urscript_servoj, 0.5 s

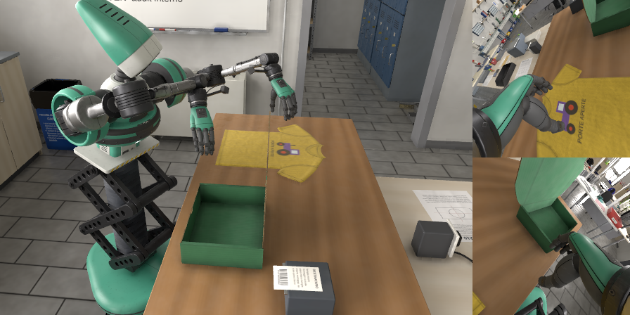R joints 126 3 -96 108 -90 109 -38, 385 57 961, 0 0 -100, 74 -67 0, 70, tips 15 4 125, 21 89 126, 4 90 125, -12 90 122, -28 92 108. L joints 6 78 28 106 92 -78 -13, 479 424 977, 1 0 -100, -91 42 0, 80, tips 15 0 124, 21 -94 126, 4 -94 125, -12 -95 122, -28 -95 107. Torso joints 179. Base. Camera 1120 -902 1597, -47 73 -49, 84 54 1
servoj([2.2040, 0.0542, -1.6678, 1.8904, -1.5680, 1.9007, -0.6566]) # right
rq_move(68) # right
set_thumb([0.015, 0.004, 0.125]) # right
set_index([0.021, 0.089, 0.126]) # right
set_middle([0.004, 0.090, 0.125]) # right
set_ring([-0.012, 0.090, 0.122]) # right
set_little([-0.028, 0.092, 0.108]) # right
servoj([0.1071, 1.3596, 0.4915, 1.8520, 1.6047, -1.3629, -0.2248]) # left
rq_move(43) # left
set_thumb([0.015, 0.000, 0.124]) # left
set_index([0.021, -0.094, 0.126]) # left
set_middle([0.004, -0.094, 0.125]) # left
set_ring([-0.012, -0.095, 0.122]) # left
set_little([-0.028, -0.095, 0.107]) # left
set_torso([0.179])
set_base([0.000, 0.000, 0.0000])

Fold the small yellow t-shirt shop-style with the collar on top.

servoj([2.2040, 0.0587, -1.6679, 1.8944, -1.5685, 1.8998, -0.6567]) # right
set_index([0.021, 0.090, 0.126]) # right
set_middle([0.004, 0.089, 0.125]) # right
set_little([-0.028, 0.093, 0.108]) # right
servoj([0.1078, 1.3627, 0.4895, 1.8546, 1.6053, -1.3611, -0.2211]) # left
set_thumb([0.015, 0.001, 0.124]) # left
set_middle([0.004, -0.095, 0.125]) # left
set_little([-0.027, -0.096, 0.107]) # left
set_base([-0.030, 0.105, -0.0724])
